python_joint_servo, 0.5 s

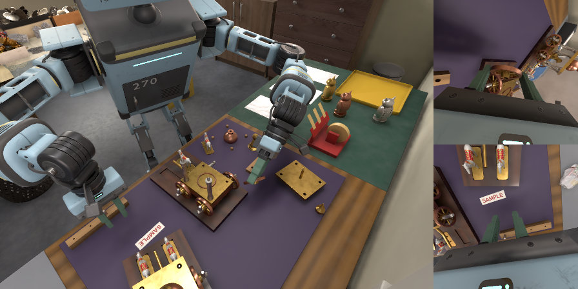R joints 115 54 -80 100 86 -89 33, 552 -293 884, 11 7 -99, 23 -97 -4, 29. L joints 108 36 -80 85 -80 50 -111, 629 73 865, 23 -67 -70, 39 -60 70, 63. Torso joints 345. Base. Camera 929 -213 1399, -62 35 -70, 52 86 -3
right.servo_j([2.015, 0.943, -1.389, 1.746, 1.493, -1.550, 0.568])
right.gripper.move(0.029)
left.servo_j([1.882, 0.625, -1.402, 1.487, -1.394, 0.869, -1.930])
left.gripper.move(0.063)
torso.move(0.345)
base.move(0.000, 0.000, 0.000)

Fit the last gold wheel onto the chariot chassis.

left.servo_j([1.868, 0.737, -1.398, 1.685, -1.491, 0.841, -2.182])
left.gripper.move(0.054)
